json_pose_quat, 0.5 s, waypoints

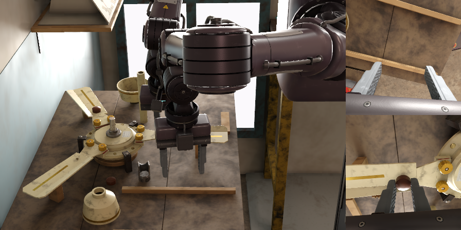R 405 -90 92, 0 -21 -98, 100 1 0, 22. L 347 170 143, 0 -1 -100, -98 -18 0, 67. Base. Camera 290 1168 861, 6 -86 -50, -100 -6 -3
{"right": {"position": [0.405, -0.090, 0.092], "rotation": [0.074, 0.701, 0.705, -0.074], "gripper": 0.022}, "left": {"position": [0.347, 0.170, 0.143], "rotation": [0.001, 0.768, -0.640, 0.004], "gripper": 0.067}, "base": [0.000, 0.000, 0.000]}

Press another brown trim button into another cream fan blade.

{"right": {"position": [0.406, -0.091, 0.085], "rotation": [0.074, 0.700, 0.706, -0.074], "gripper": 0.012}, "left": {"position": [0.347, 0.170, 0.142]}}
